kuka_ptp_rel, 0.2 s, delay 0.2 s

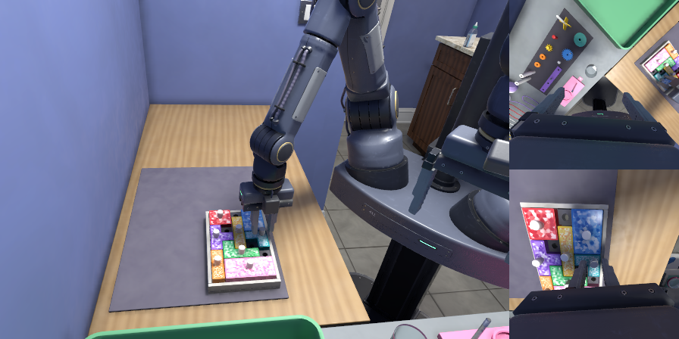R joints -21 38 -33 117 0 27 115, 401 -237 64, 0 0 -100, -86 52 0, 28. L joints -25 19 0 89 -18 81 29, 430 117 334, 0 0 -100, 0 -100 0, 110. Torso joints 538. Base. Camera 871 143 627, -62 -55 -56, -70 71 7

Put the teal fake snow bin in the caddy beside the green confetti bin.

R: PTP_REL {A1 -5.19, A2 -5.61, A3 -3.46, A4 0.13, A5 -2.29, A6 5.96, A7 2.05}
R: GRIP(60.3)
L: PTP_REL {A1 -0.01, A2 -0.04, A3 0.01, A4 0.05, A5 0.00, A6 -0.01, A7 0.02}
